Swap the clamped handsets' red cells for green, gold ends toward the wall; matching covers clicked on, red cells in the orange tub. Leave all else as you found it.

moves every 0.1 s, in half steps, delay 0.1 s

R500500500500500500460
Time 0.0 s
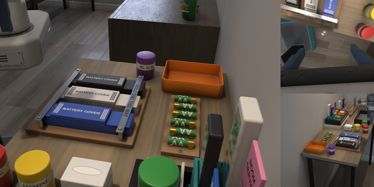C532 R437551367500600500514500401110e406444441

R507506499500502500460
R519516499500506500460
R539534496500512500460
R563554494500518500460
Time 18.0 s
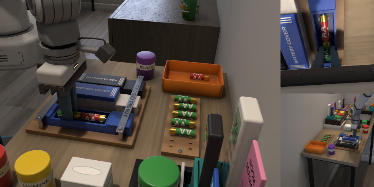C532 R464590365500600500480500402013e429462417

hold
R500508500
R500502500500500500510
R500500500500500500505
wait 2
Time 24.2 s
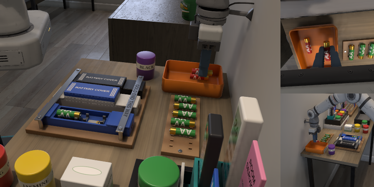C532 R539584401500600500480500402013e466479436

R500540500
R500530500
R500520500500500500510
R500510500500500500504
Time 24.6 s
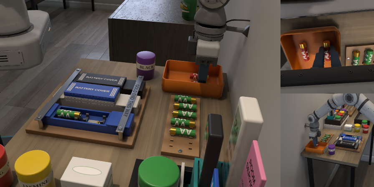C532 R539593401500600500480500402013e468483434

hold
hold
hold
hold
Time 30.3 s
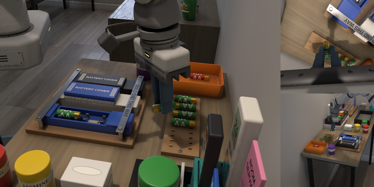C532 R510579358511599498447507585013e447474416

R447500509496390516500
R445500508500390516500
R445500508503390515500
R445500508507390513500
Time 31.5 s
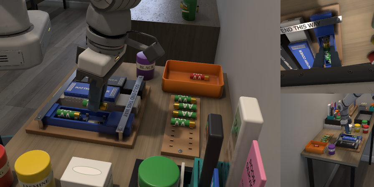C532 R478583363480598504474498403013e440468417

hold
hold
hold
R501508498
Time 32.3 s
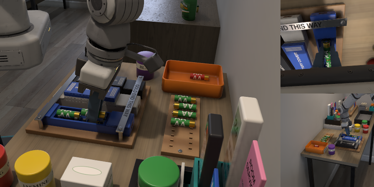C532 R477588363479598504480500402013e441471415

R500516500
R500514500
R500512500
R500514500
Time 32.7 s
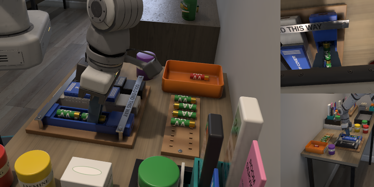C532 R477590363479598504480500402013e442472414

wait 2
R500506500
R500500500500500500510
R500500500501500498505
hold
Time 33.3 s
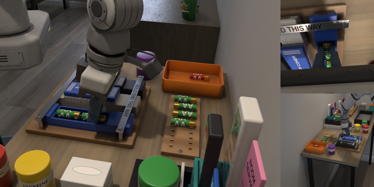C532 R477590363479598504480500402013e442472414

R500500500500500500500
R500498500
R500492500
R500484500
R500474500
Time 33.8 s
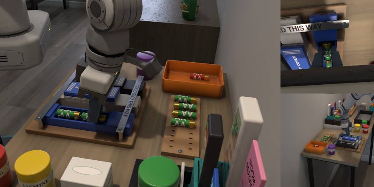C532 R477590363480598504480500402017e442472414

R499466502500500500539
R498458512500500496500
R494460531499500490500
R489470560495500481500
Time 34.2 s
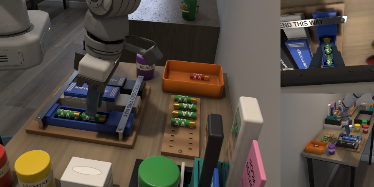C532 R477583364481598504480500402027e439468417

R489486583494500474500
R490496572496500477500
R494502545499500486500
R498504520499500493500
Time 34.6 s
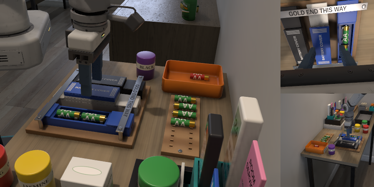C532 R474579378497600500480499402056e431456428

hold
hold
hold
R501510498
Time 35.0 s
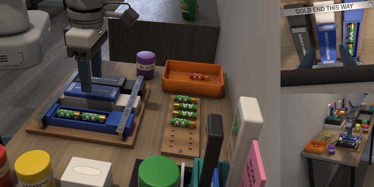C532 R474579381500600500480500402056e429455430

R501520498
R500524500
R500520500500502500500
R500514500
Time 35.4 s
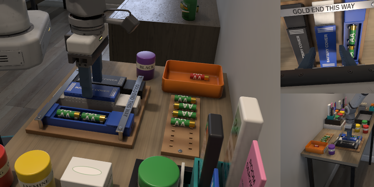C532 R474583381500600500480500402056e431456428

R500508500
hold
hold
R500500500500500500478
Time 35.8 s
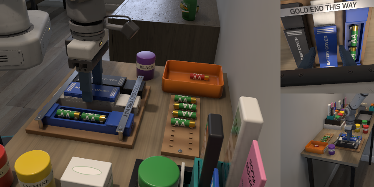C532 R474585381500600500479500402056e432457427

hold
hold
hold
hold
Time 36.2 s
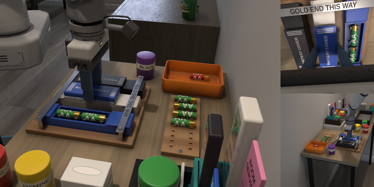C532 R474585381500600500479500402045e432457427

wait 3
R500494500
R499486497
R496486486
R493490471
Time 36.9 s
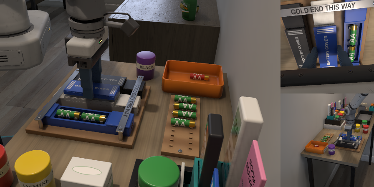C532 R474583380500600500479500402045e431457428

R488496443
R484500425500498500500
R486506435
R491510458
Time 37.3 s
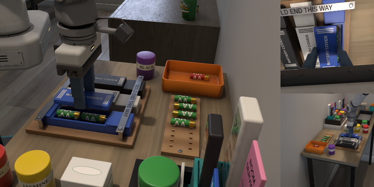C532 R471583368500600500480500402045e430459423

R496508482
hold
hold
hold
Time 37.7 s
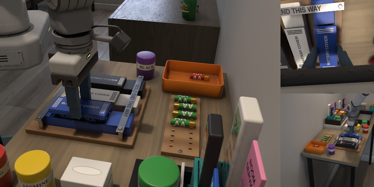C532 R471584364500600500480500402045e430461419

R500504500
R502510501
R502514501
R500516500
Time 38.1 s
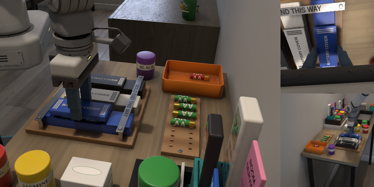C532 R471585364500600500480500402045e431462419

R500516500
R500518500
R500520500
R500524500
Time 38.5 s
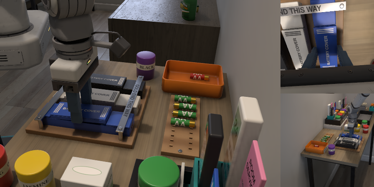C532 R471587364501600500480500402045e431463418

R500526500
hold
hold
R500530500
R500534500
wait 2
R500524500
R500516500
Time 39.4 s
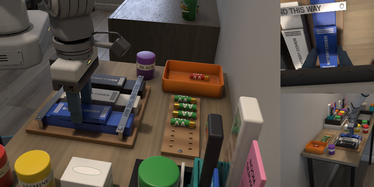C532 R471587364501600500480500402045e432463417

R499508502
R497502501
R500500500
R500500500
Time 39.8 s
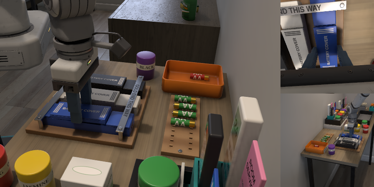C532 R471587364500600500480500402045e431463418

R500504500
R500510500
R500514500
R500516500
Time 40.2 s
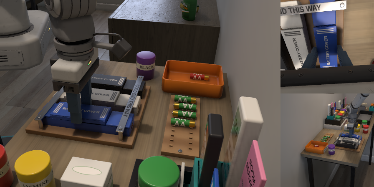C532 R471587364499600500480500402045e432463418

R500520500
R500522500
hold
hold
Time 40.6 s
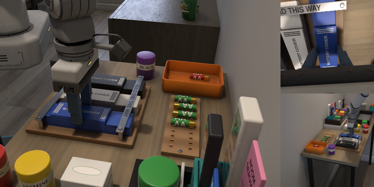C532 R471588364500600500480500402045e432463417

R500510500
R500500500
R500496500
hold
hold
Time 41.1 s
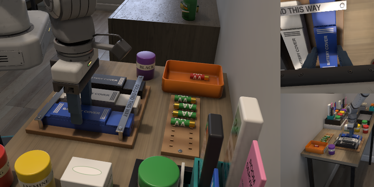C532 R471588364500600500480500402045e432463418

R500500500500500500500
hold
hold
hold
R500500500500500500511
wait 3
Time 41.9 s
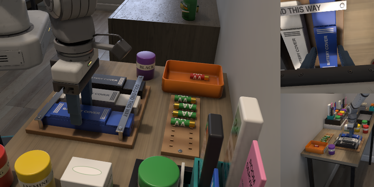C532 R471588364500600500480500402054e432463418

R500496500
R500486500
R502478505
R502478517
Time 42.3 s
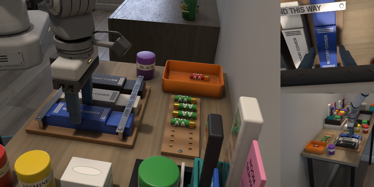C532 R471586364500600500480500402056e431462418

R507484538
R513492564
R514500574
R511510559
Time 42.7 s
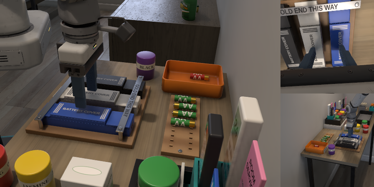C532 R473583374500600500480500402056e431459424

R507518533
R502520513
R500518504
R500510500
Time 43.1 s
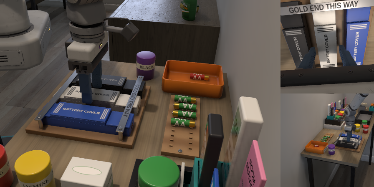C532 R474586381500600500480500402056e432458427

R501506498
hold
hold
R500498500501500498478
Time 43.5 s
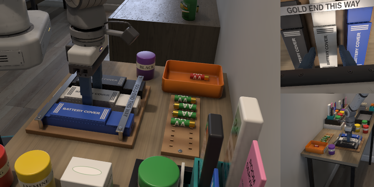C532 R474588381500600500480500402056e433458426

hold
R500500500500500500500
hold
hold
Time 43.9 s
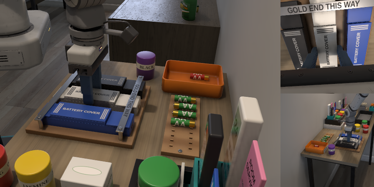C532 R474587381500600500480500402045e433458426

hold
R500494500
R500486500
R500478500
R498470499
R498482487
